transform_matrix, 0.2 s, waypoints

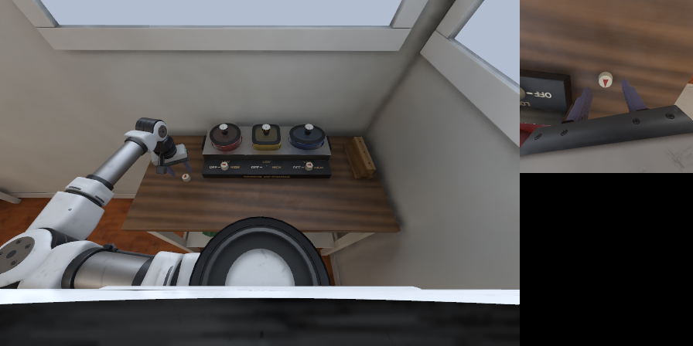R 631 319 863, 0 -1 -100, -34 94 -1, 53. Base. Head 0 57. Camera 240 0 1453, 54 0 -84, 0 -100 0
matrix: -0.939 -0.343 0.003 0.631 -0.343 0.939 -0.005 0.319 -0.001 -0.006 -1.000 0.863; gripper: 0.053
base: 0.000 0.000 0.000
head: 0.001 0.996

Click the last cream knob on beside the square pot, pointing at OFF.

matrix: -0.939 -0.344 0.003 0.631 -0.344 0.939 -0.005 0.319 -0.001 -0.006 -1.000 0.854
